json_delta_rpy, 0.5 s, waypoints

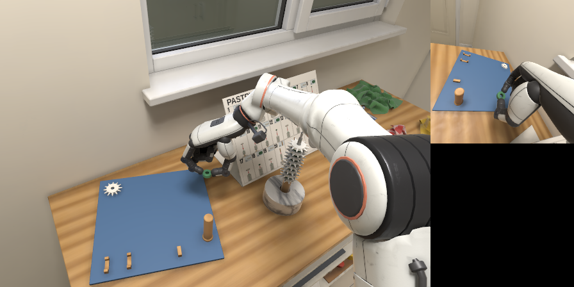R 687 9 136, -10 8 -99, 49 87 2, 9, tips 24 45 154, 25 86 157, 9 63 93, -15 60 83, -31 58 75. Base. Camera 165 193 725, 71 -28 -65, -33 -94 4

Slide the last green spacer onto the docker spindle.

{"arm": {"position": {"x": -17.5, "y": -57.7, "z": 64.2}, "rotation": {"roll": -0.6, "pitch": -0.1, "yaw": -20.3}, "grip": 0.00, "thumb": {"thumb_x": 0.6, "thumb_y": 4.2, "thumb_z": -1.2}, "index": {"index_x": 0.9, "index_y": -4.9, "index_z": -1.8}, "middle": {"middle_x": 0.0, "middle_y": 0.6, "middle_z": -3.1}, "ring": {"ring_x": 0.1, "ring_y": 1.0, "ring_z": -3.0}, "little": {"little_x": 0.3, "little_y": 0.5, "little_z": -1.7}}, "base": {"forward": -0.1, "left": -0.2, "turn_left": 0.0}}
